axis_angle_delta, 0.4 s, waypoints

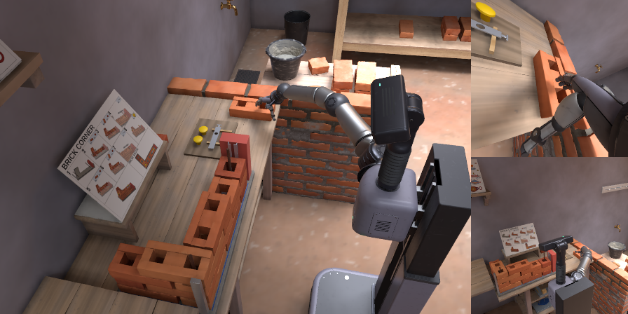R 542 -603 79, 8 9 -99, 73 -68 0, 81, tips 12 -28 92, 17 107 93, 3 107 94, -10 108 90. Base. Camera 240 852 1344, 21 -66 -72, -97 -24 -7

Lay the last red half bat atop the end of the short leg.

position: -0.1 0.1 0.1; thumb: 0.0 0.1 0.0; index: 0.0 0.0 0.0; middle: 0.0 0.1 -0.1; ring: 0.0 0.0 0.0
base: 0.3 -1.4 1.7
